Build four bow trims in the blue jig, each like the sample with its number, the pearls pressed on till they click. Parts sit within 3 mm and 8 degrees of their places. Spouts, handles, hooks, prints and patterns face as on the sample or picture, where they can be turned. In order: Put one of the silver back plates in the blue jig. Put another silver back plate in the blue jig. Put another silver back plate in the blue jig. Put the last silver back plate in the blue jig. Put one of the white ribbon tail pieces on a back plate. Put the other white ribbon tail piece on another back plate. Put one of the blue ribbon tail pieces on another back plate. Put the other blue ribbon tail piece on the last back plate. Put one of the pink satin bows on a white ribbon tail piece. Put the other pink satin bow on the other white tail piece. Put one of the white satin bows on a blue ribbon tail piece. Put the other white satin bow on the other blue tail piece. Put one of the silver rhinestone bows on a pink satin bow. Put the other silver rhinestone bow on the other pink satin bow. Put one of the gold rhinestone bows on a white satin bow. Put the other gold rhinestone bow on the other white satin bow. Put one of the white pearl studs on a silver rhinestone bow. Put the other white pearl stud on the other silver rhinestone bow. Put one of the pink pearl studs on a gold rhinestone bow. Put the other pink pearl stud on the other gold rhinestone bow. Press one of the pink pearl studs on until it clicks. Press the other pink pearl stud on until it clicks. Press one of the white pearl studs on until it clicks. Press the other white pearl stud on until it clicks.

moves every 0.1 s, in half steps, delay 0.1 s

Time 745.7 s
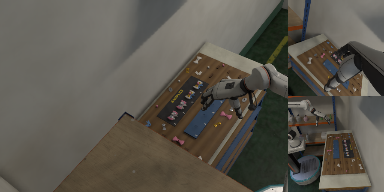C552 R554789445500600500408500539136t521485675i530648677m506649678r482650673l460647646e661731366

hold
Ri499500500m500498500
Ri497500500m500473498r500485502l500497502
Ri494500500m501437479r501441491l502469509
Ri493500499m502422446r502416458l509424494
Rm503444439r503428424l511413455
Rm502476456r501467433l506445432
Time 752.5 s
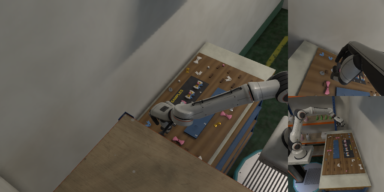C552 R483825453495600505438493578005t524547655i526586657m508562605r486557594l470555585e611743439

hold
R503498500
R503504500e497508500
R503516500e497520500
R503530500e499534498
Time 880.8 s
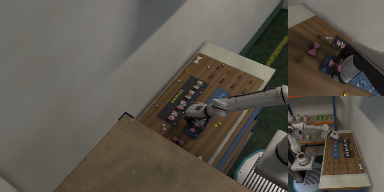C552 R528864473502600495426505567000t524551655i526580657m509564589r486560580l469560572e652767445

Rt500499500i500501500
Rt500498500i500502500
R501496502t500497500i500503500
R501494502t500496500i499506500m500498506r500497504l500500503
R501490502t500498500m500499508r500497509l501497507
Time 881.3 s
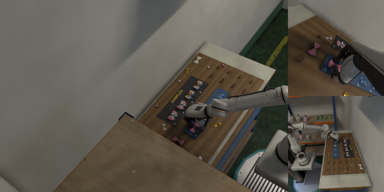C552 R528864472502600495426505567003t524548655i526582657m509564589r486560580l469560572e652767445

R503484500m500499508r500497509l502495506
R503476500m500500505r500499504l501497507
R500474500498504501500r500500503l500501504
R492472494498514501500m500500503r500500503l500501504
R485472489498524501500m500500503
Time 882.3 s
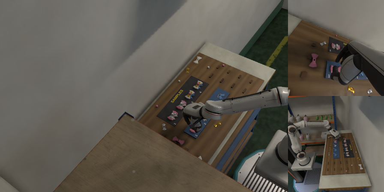C552 R522855468497600491452507588006t524547655i525587657m509562603r486557593l470555584e647768444

R484496487494532499500m500500502
R484498487494532499500
R483498488494532499500
R483498488494534499500
R484498487495534497500
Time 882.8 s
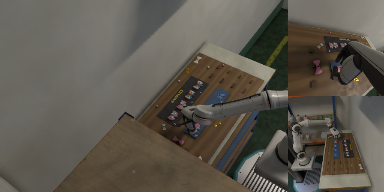C552 R517855464494599487482512598006t524547655i525587657m509562605r486557594l470555584e635770444

R485500489495532497500
R485500489493532498500
R485500489493532498500
R485502489493532498500
R484502487493532498500
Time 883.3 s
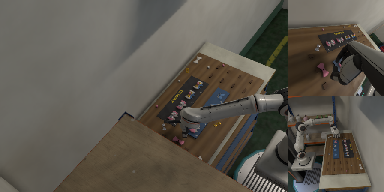C552 R513855461492598484514517598006t524547655i525587657m509562605r486557594l470555584e622775442

R484502487493532498500
R485504489492532496500
R485506489492532496500
R483508488492532496500
R484514487492530496500
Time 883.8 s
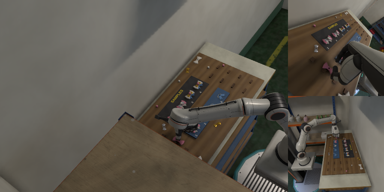C552 R508856457488597481544523587006t524547655i525587657m509562605r486557594l470555584e610782442

R488524492493524498500
R493530495494516499500
R497520497497508500500
R502504499
hold
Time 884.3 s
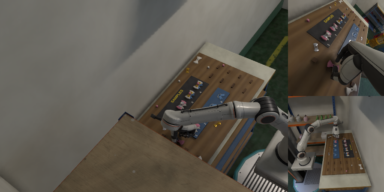C552 R504862455487597479558525577006t524547655i525587657m509562605r486557594l470555584e601788443

hold
R504508499501500504500t500502500i500497500
R506518498502502506500t501502499i501497499m500500499r500500499
R506516498t500502500m500501500r499500500
R503510497501500502500t500502499i500498499m500500499
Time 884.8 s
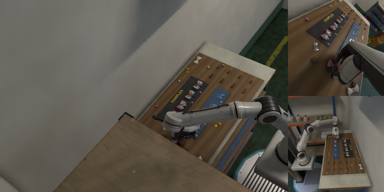C552 R505865454485597480558526577003t524548654i525585657m509562605r486557593l470555584e603787442

R502506499t500501500i500499500m500500501r500500501
R502506499i500498499m499500500r501500500
R502506499i500500501m500500501
R502504499t500499500
Ri500501500r499500500
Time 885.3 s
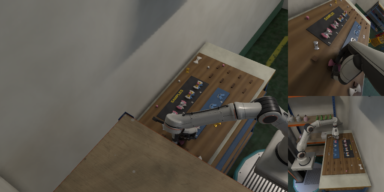C552 R505867454484597480558525577002t524550654i526584657m509562605r487557594l470555584e603787442

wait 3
Rt500503500i500498500
Rt500505500i500496500
Ri500496500
Rt500504500i500495500
Rt500499500i500499500
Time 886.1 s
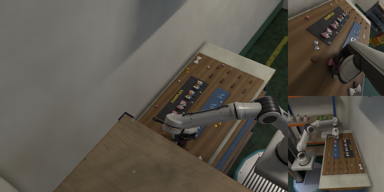C552 R505867454484597480558525577000t524553655i526582657m509562605r486557593l470555584e602787442

Rt500501499i500498499m500500498r500500499l500500499
Rt501503497i501496497m500499495r500500496l501500496
R503492500
R503482500t501505498i501496498m500500495r500500496l501501496
R503474500m500500495r500500496l501501496
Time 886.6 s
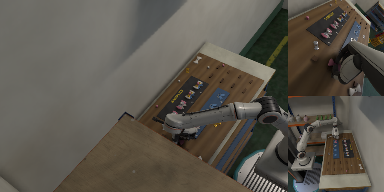C552 R505866454484597480558525577000t525552654i526581656m509561601r486557590l470555581e603787442

R504468502501496502500r500501496
R509462508504486502500m500500496r500501496l500501497
R518460516507476502500m500500496r500501496l500501497
R525466521510470502500
R529476523510468502500m500501496r500501496l500501497
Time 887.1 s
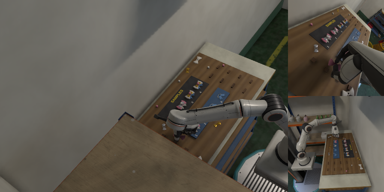C552 R507857456485597481547523585000t525552655i526581656m509561594r486557584l470557576e607783442

R532486526510466502500
R531490529510466502500
R531494529510466502500m500502498r499502499l500501499
R534496529511466501500
R534498529510466500500
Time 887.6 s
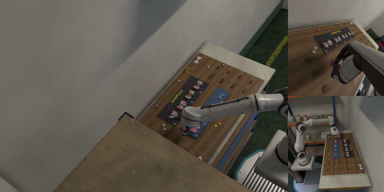C552 R515855464489598486516516597000t525552655i526581656m509563590r486559580l469559573e623775443

R533496527508468501500t500505498r500502499
R533498527508466501500
R533498527508466501500
R531498529508466501500
R531496529508466501500
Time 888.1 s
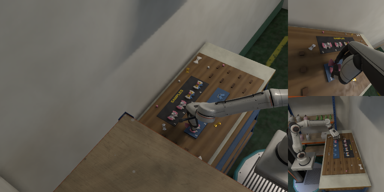C552 R524855472493599491484508598000t524552655i526581657m509564589r486561580l469559573e639769444

R533496530507466499500
R533496530507466499500
R533498530507468499500
R534498529507466499500
R531498529506466498500
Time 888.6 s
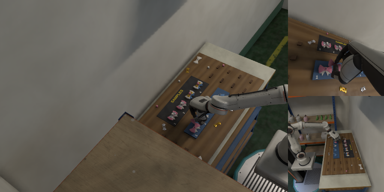C552 R532855480496600496452502588000t524552655i526581657m509564589r486561580l469559573e653767444

R531498529506466498500
R534502532506466498500
R534506532506470498500
R529516526504478499500
R520522518502488499500
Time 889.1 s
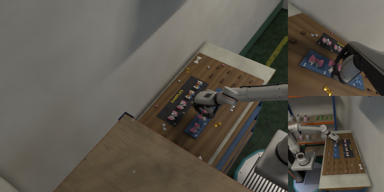C552 R541856489500600500427500569000t524552655i526581657m509564589r486561580l469559573e664768442

R509514508500496500500
hold
R503500500
hold
R501500502
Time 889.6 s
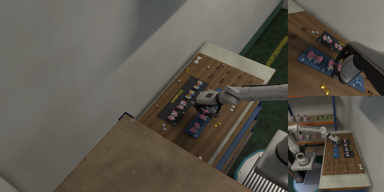C552 R542859490500600501425499566000t524552655i526581657m509564589r486561580l469559573e666768442

R500502503497504497500
R500508503496506493500
R498510501
R500508500499500498500
R503506500
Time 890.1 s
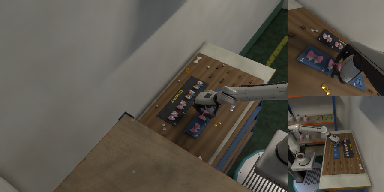C552 R542861490503600499427503568000t524552655i526581657m509564589r486561580l469559573e663767442

R503506500
R501506502
R501506502
R501510502
R502512499
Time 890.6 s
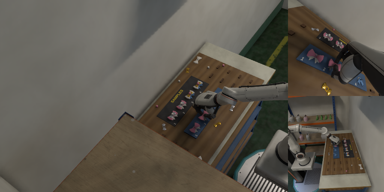C552 R542863490503600499427503568000t524552655i526581657m509564589r486561580l469559573e662767443

R502508499
hold
hold
R501500502t501504498i500497499
Rt500501500i500499500
Rt500499500i500501500
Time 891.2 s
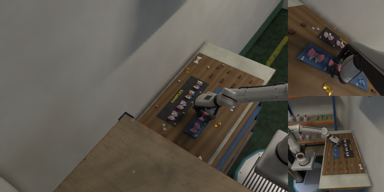C552 R542865490503600499427503568000t524552655i526581657m509564589r486561580l469559573e662767443

Rt500498500
Rt500497500i500503500
R503496500t500495500i499505500m500499506r500499502l501498503
R503488500m500499508r500497509l501497505
R500482500t500498500m500499508r500499507l501497508
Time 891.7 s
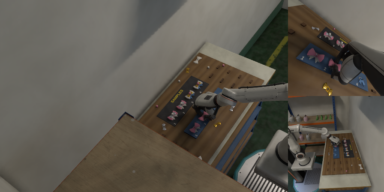C552 R542865490503600499427503568003t524549655i526584657m509564590r486561580l469559573e662767443

R500476500500502500500m500500508r500499504
R499470496m500500503r500500503l500500504
R495466478502508499500m500500503l501500502
R490470456503514497500m499500503r500500503l501500503
R481478433505522496500r500500503
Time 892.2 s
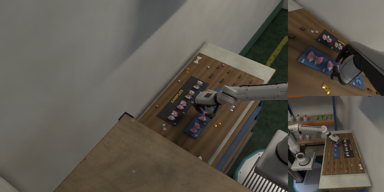C552 R542858488503600499429503570006t524547655i525587657m509563600r486558589l469556581e663767442

R477488415506528495500m500500503r500500503l500500502
R474496405507534496500m500500503
R472500404507534496500r500499502
R473502401507534496500
R473502401507534496500
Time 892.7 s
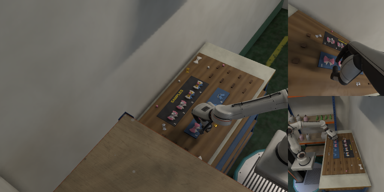C552 R536854466506600504451499587006t524547655i525587657m509562605r486558593l469556584e654767444

R473502401507534496500
R472502404507534499500
R473502401507534499500
R475504404507534499500
R479514414506530498500
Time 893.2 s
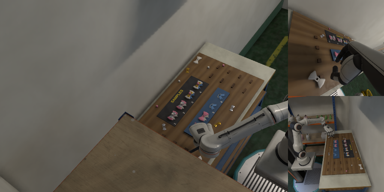C552 R528854440508599510482491598006t524547655i525587657m509562605r486557593l469556584e630772434

R481524430504524499500
R489532455502516499500
R495534478
R501522494500502500500
R502506499
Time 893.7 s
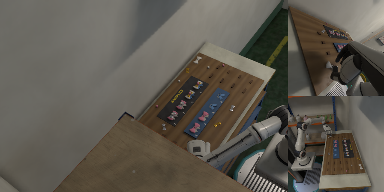C552 R524861424511599513501487599006t524547655i525587657m509562605r486557593l469556584e615781424

hold
hold
R503504503
R505508503503498500500
R505512503504498499500
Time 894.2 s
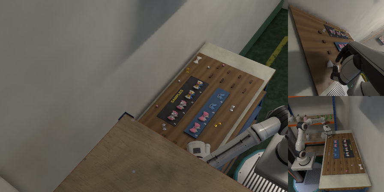C552 R524863424511599513501487599006t524547655i525587657m509562605r486557593l469556584e614781424

R504510502
R503510503503500500500
R503508503
R504508502
R504508502
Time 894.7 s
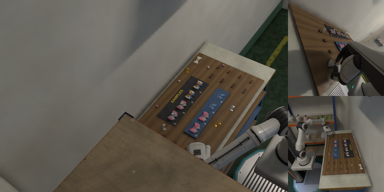C552 R525866424511598516500484599006t524547655i525587657m509562605r486557593l469556584e614782424

R503506503
R501504502
hold
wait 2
Rt500505500i500495500
hold
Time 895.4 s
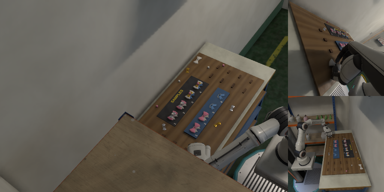C552 R525867425511598516500484599006t524547655i525587657m509562605r486557593l469556584e614782423

Ri500495500
Rt500503500i501494500
Ri501494500
Rt500503500i501494500
Rt500500499i500498498
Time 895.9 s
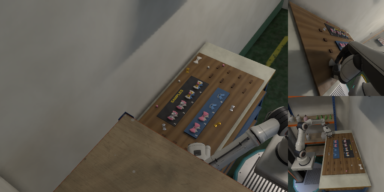C552 R525867425511598516500484599000t524552655i526581658m509562605r486557593l469556584e614782423

Rt501503497i501496496m500500496r500500497l501500497
R503496500t501504497r500500496l501501496
R501488502t501506498i501495498m500500495r500500496
R501480502m500500495r500500496l501501496
R501476502r500500496
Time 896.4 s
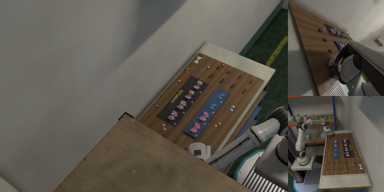C552 R525866425511598516500484599000t525551655i526580657m509562601r486557590l470556581e614782424

R505468506499498498500m500500496r500501496l501501497
R510460518497494500500m500500496r499501496l500501497
R515460537496488501500
R523468559494482499500m500500496r499501496l500501497
R531478578494476499500m500500496r500501496l500501497
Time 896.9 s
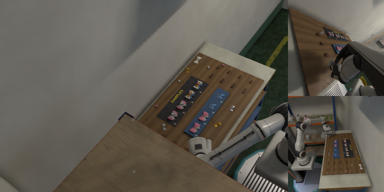C552 R527857429510598515495486599000t525552655i526580657m509562594r486558584l470558576e620778427

R535490590493474501500
R539496595493472501500m500501497r500502498l500501498
R540498599493472501500
R540496599493472501500
R540498599494472502500
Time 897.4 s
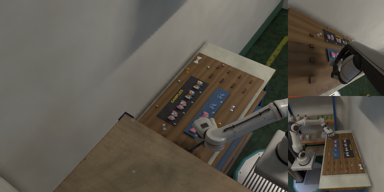C552 R535855453508599510470493595000t525552655i526580657m509563589r486560580l469560572e642769440

R540498599494472502500
R540498599494472502500
R540496599495472504500
R540498599495472507500
R539498600495472507500
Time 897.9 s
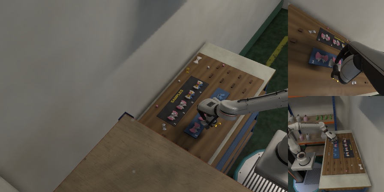C552 R545855479505600504446500584000t525552655i526580657m509563589r486560580l469560572e665768443

R539498598495472504500
R534500589497476503500
R531504578498482504500
R523512559500488503500
R514520535501494502500
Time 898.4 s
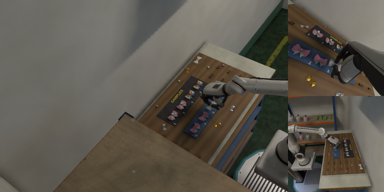C552 R554856503502600499427502568000t525552655i526580657m509563589r486560580l469560572e670768438

R506520516
R504510505
R503502500
hold
hold
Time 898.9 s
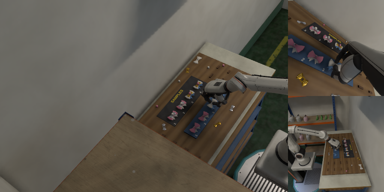C552 R556859508501600499425501566000t524552655i526580657m509563589r486560580l469560572e668768438

R500502503497500500500
R498504504496500498500
R497506503
R500508500
R503508500
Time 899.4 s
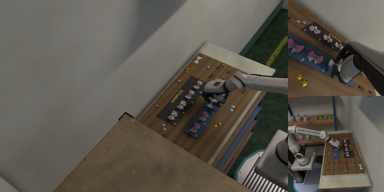C552 R555860508502600497425503566000t524552655i526580657m509563589r486560580l469560572e667768439

R503508500
R500506500
R500506500
R501508502
R501512502
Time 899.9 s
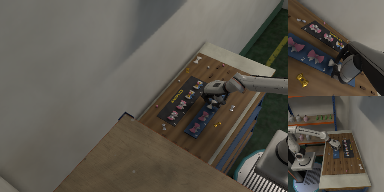C552 R555863508502600498425503566000t524552655i526580657m509563589r486560580l469560572e666768439

hold
R502502499
hold
hold
R501500502t500504497i500497498
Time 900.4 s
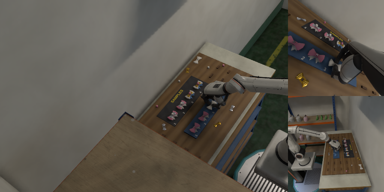C552 R556864508502600498425503566000t524552655i526580657m509563589r486560580l469560572e666768439

Rt500501499i500499499
Rt500499500i500501500
R500500500t500498500i500501500
Rt500497500i500502500
R500496500t500495500i499506500m500499505r500499502l501498503
